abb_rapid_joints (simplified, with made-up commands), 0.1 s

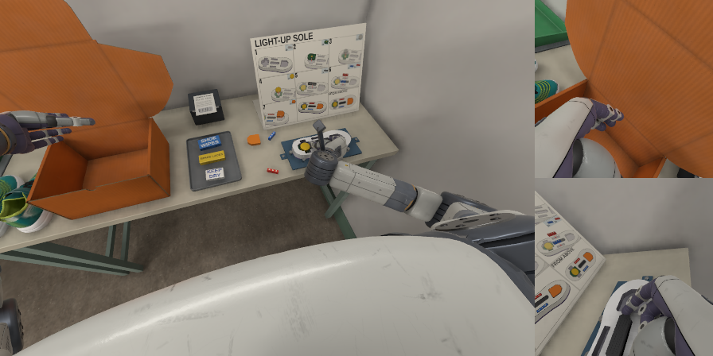R joints 14 49 -44 122 -18 -98 154, 512 -336 48, 79 -2 -61, 0 -100 3, 36, tips 15 11 124, 15 79 125, 6 45 63, -10 42 56, -22 41 51. L joints 23 44 3 126 41 -88 102, 559 307 260, 56 -62 -55, -59 -76 26, 96, tips 15 12 123, 21 -106 124, 4 -106 125, -13 -107 122, -28 -104 102. Torso joints 670. Base. Camera 115 -19 566, 50 -14 -86, -27 -96 0
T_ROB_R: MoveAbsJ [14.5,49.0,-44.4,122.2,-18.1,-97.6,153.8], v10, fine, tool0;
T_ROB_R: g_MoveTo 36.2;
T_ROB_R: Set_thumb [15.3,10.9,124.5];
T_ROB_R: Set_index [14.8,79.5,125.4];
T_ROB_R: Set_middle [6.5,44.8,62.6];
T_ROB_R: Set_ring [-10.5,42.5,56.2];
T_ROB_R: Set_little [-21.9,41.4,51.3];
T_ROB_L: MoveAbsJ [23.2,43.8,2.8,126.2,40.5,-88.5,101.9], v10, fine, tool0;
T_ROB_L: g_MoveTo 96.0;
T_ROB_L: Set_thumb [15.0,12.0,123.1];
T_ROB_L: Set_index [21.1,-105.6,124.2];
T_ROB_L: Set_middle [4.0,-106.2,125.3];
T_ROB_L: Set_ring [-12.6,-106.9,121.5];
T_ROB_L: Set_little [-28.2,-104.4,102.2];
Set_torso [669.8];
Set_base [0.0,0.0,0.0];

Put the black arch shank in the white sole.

T_ROB_R: MoveAbsJ [13.7,48.4,-43.5,122.1,-18.6,-97.3,153.2], v40, fine, tool0;
T_ROB_R: g_MoveTo 39.3;
T_ROB_R: Set_thumb [14.8,7.3,124.5];
T_ROB_R: Set_index [14.8,82.4,125.3];
T_ROB_R: Set_middle [6.5,44.9,62.5];
T_ROB_R: Set_ring [-10.2,42.4,56.2];
T_ROB_R: Set_little [-21.5,41.4,51.4];
T_ROB_L: MoveAbsJ [23.2,43.8,2.8,126.2,40.5,-88.4,101.8], v10, fine, tool0;
Set_base [0.0,-0.1,0.0];
